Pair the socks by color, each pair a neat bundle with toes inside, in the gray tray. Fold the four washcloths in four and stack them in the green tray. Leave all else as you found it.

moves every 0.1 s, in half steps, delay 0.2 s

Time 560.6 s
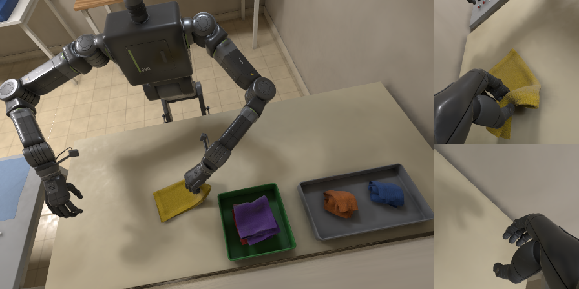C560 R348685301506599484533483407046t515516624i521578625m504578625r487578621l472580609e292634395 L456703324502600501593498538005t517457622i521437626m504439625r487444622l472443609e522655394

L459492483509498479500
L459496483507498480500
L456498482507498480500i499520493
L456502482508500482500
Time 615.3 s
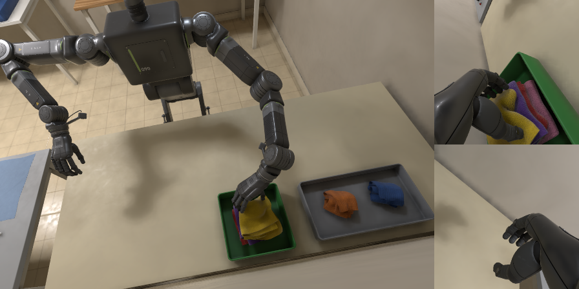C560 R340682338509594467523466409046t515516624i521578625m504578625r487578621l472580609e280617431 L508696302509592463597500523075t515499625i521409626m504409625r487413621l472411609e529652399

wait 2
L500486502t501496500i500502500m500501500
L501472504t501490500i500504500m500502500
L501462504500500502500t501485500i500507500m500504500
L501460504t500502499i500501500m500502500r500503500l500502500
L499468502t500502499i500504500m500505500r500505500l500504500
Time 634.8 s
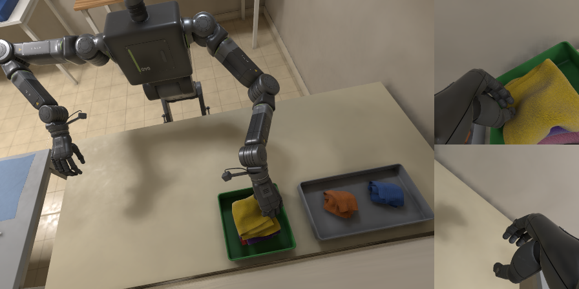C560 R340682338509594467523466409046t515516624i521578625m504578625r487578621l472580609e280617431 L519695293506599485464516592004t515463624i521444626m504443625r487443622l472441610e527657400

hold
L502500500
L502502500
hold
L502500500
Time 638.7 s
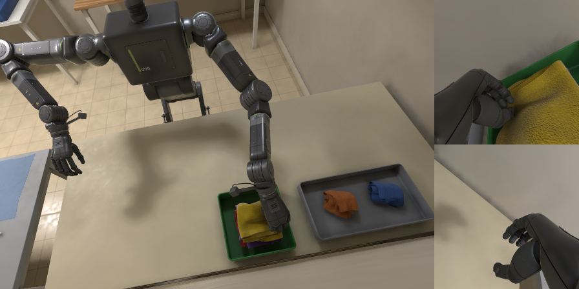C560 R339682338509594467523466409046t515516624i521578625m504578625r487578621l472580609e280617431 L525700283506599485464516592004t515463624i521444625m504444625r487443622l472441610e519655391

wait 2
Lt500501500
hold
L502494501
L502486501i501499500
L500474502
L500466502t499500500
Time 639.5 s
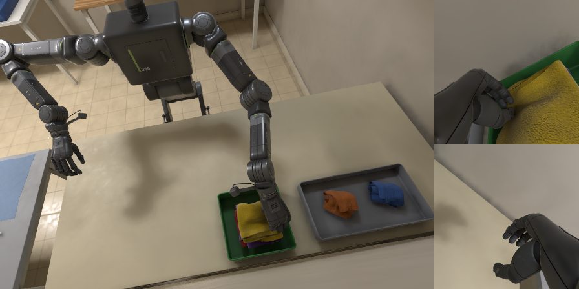C560 R339682338509594467523466409046t515516624i521578625m504578625r487578621l472580609e280617431 L525700283506599485464516592005t515463624i520444625m504444625r487443622l472441610e519655391

L500458502500500500500
L500454502t500499500
L499454502t501506500i500494500m500494500r500494500l500494500
L500456506t501511500i500490500m500489500r500491500l500493500
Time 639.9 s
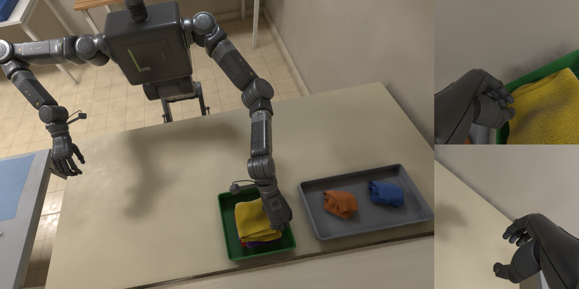C560 R340682338509594467523466409046t515516624i521578625m504578625r487578621l472580609e280617431 L525693283506599485464516592006t514463624i521443625m504444625r487443622l472441610e520653391

L496456516498502499500r500491500l501493500
L489454530496504499500t500505500l500494500
L478456545494506500500
L471454559493506498500r500499500e547500546
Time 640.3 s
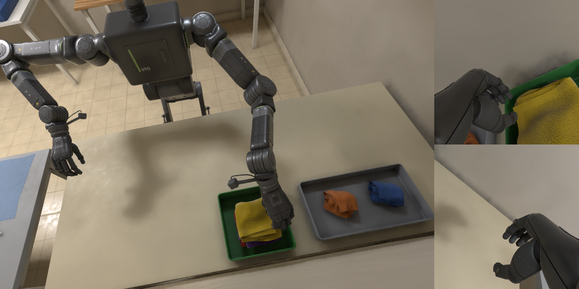C560 R339682337509594467523466409046t515516624i521578625m504578625r487578621l472580609e280617431 L524684285507599484464517592025t515473624i521433625m504433625r487434622l473433610e522651392

L465460566493506498500
L464464571494506500500
L462474569496506499500t500505500i500495500m500495500r500495500l500495500
L463480565496504499500t500511500i500490500m500490500r500490500l500489500
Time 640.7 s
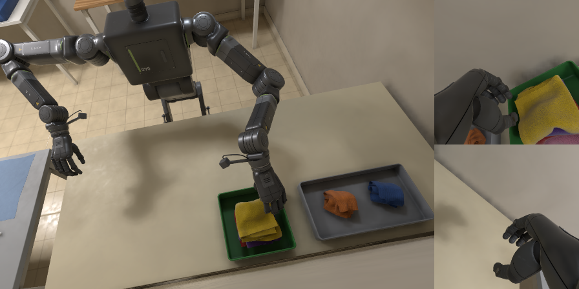C560 R340682338509594467523466409046t515516624i521578625m504578625r487578621l472580609e280617431 L519676294508598480468522592026t515474624i521433625m504433625r487432622l473430610e531651401

L460488563494504500500m500491500r500491500
L459492568494504500500t500506500
L456494571493504498500
L454494571493504498500
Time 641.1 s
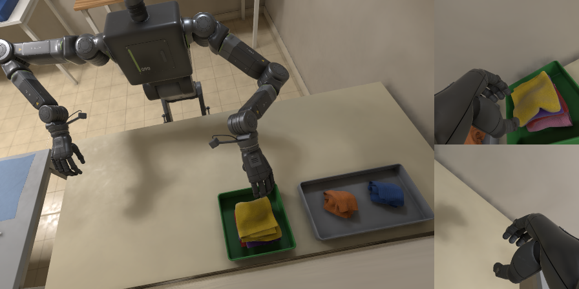C560 R340682338509594467523466409046t515516624i521578625m504578625r487578621l472580609e280617431 L510672309508596474472527592045t515483624i521424625m504423625r487423622l472420610e537653410

L455494567493504498500e516500531
L458496562496504499500e515498525
L464498552496502499500e509500518
L471498542498502500500
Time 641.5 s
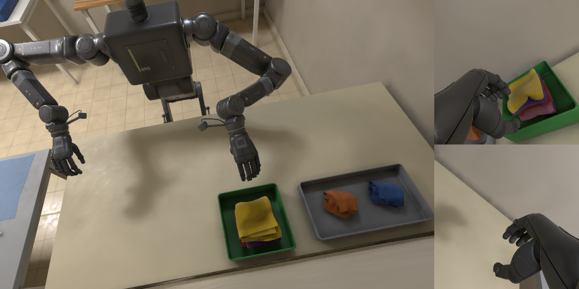C560 R340682338509594467523466409046t515516624i521578625m504578625r487578621l472580609e280617431 L501671323509595469475532591047t515484624i521423625m504422625r487422622l472419610e541654417

L483496529498502500500
L493498512
hold
hold
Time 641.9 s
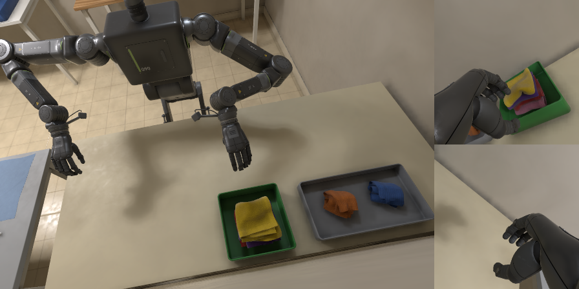C560 R339682338509594467523466409046t515516624i521578625m504578625r487578621l472580609e280617431 L495670331509594467476534591047t515484624i521423625m504422625r487422622l472419610e542654421

L502500500
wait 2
Rt500494500i500506500m500506500r500506500l501504500 L499500502t500505500i500494500m500495500r500495500l500495500
Rt500489500i500511500m500511500r500511500l501509500 L498500507502500500500t500510500i500489500m500489500r500489500l501492500
R502496500t500485500i500515500m500515500r500515500l501512499 L494502510t500515500i500485500m500485500r500485500l501490498
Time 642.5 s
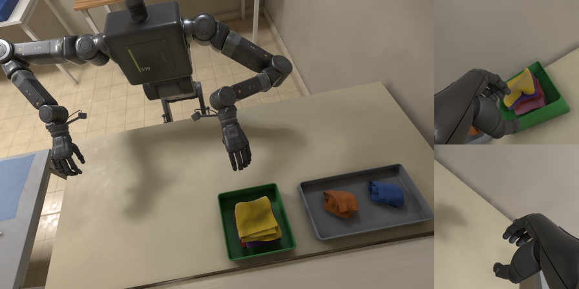C560 R340682338509594467523466409046t515516624i521578625m504578625r487578621l472580609e280617431 L495670331509594467476534591047t515484624i521423625m504422625r487422622l472419610e542654421

Rt500483500i500516500m500517500r500516500l500512497 L492500510502500501500t500517500i500484500m500483500r500483500l500489496
R500496500t500484499i500513500m500517500r500516500l499514494 L491502513502500501500t500516499i500484499m500483500r500483500l500490496
R500496500t500488499i500508500m500512500r500509500 L489502515t500512499i500488499m500488500l498486494
Ri500506499r500507500 L490502517502500500500r500494499
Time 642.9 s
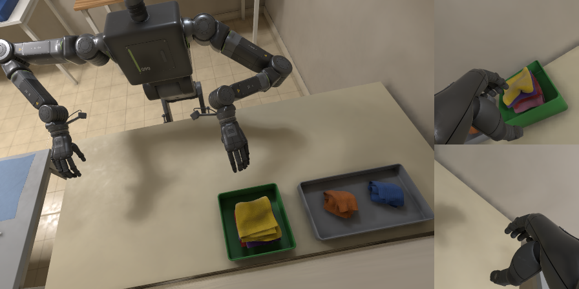C560 R340681338509594467523466409079t515500624i521595626m504594625r487595622l473593608e280617431 L494671333509594468476533591079t515500625i521406626m504406626r487405622l474409609e542654421

R502494500l500503498 L490502517504500501500
L488502517
R502494500l500502499 L488502517502500501500l500498499
L488504519502500501500
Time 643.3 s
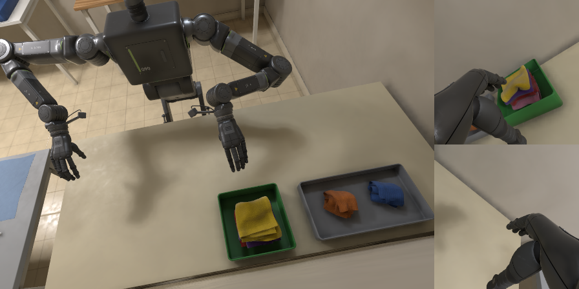C560 R340681338509594467523466409096t515488623i521605625m504606625r487607622l472603603e280616431 L492671336508595470476531592096t515512623i522395625m504394626r487394621l472397603e542655421

R500496500 L488504519504500501500
R500496500 L490504517
L489502515504502501500
R502496500 L489502515
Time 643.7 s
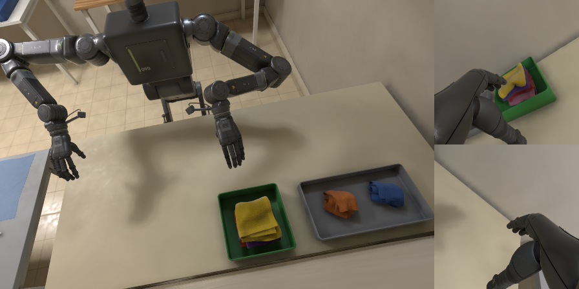C560 R340680338509594467523466409096t515488623i521606624m504606625r487607622l472604602e280616431 L489672340507596472475529592096t515512623i521396625m504394626r487393621l472396602e542656421

R502496500 L491502515502500501500
R502496500 L491502515
R502496500 L493502512502500501500
R502496500 L494500510
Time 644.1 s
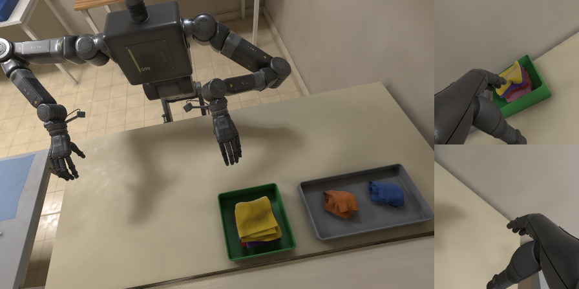C560 R339680338509594467523466409096t515488623i521606624m504606625r487607622l472604602e280616431 L487673343507596473476527593096t515512623i521396625m504394626r487393621l472396602e541656421

L496500507502500500500
L499500502502500500500
L500500500
hold
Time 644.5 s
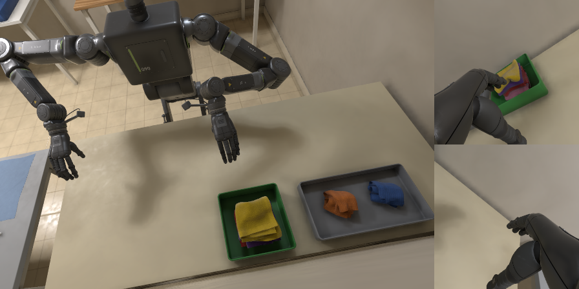C560 R339679338509594467523466409096t515488623i521606624m504606625r487607622l472604602e280616431 L485673345506596475476526593096t515512623i521396625m504394626r487393621l472396602e541657420

hold
hold
hold
R501498498 L501500498
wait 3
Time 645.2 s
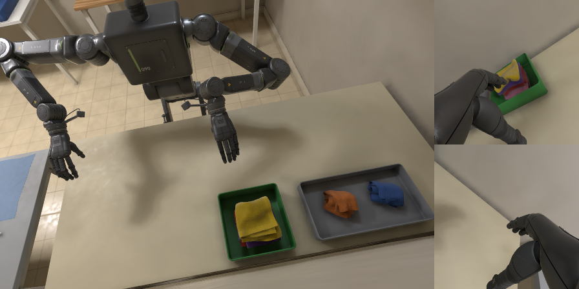C560 R339679338509594467523466409096t515488623i521606624m504606625r487607622l472604602e280616431 L485673345507597475476526594096t515512623i521396625m504394626r487393621l472396602e541657420

hold
hold
hold
hold
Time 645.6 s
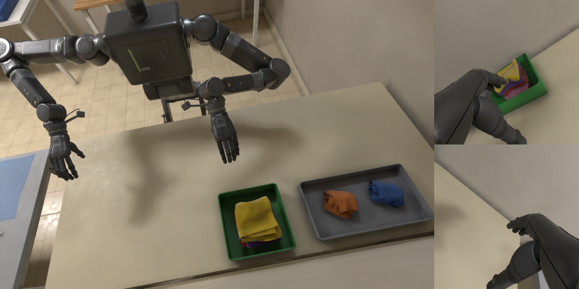C560 R339679338509594467523466409096t515488623i521606624m504606625r487607622l472604602e280616431 L485673345507597475476526594096t515512623i521396625m504394626r487393621l472396602e541657420

hold
hold
hold
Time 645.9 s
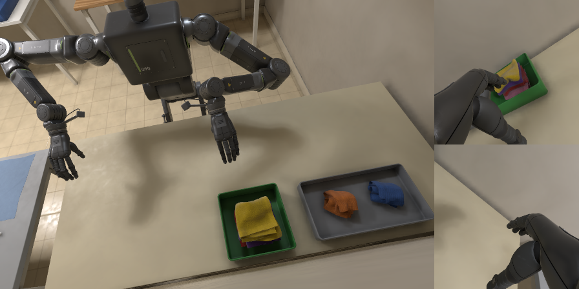C560 R339679338509594467523466409096t515488623i521606624m504606625r487607622l472604602e280616431 L485673345507597475476526594096t515512623i521396625m504394626r487393621l472396602e541657420

hold
hold
hold
hold
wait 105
done
